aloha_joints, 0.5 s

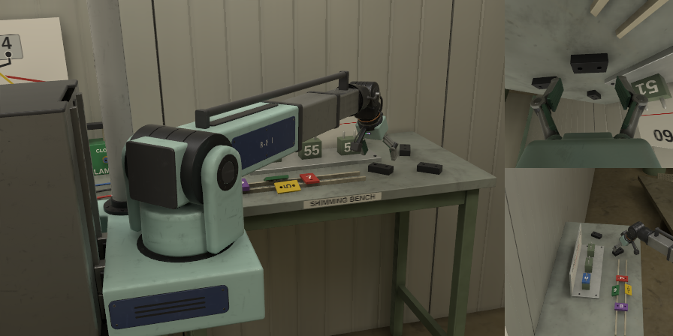R joints -45 87 177 115 -3 -57 6, 664 607 62, 38 32 -87, -64 77 0, 82. Torso joints 647. Base. Camera -3 -839 578, 18 93 -33, 98 -21 -4
[-0.792, 1.519, 0.177, 0.115, -0.054, -1.002, 0.110, 0.86, 0.647, 0.000, 0.000, 0.000]

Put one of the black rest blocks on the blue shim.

[-0.790, 1.466, 0.189, 0.127, -0.050, -0.947, 0.101, 0.86, 0.647, 0.000, 0.000, 0.000]
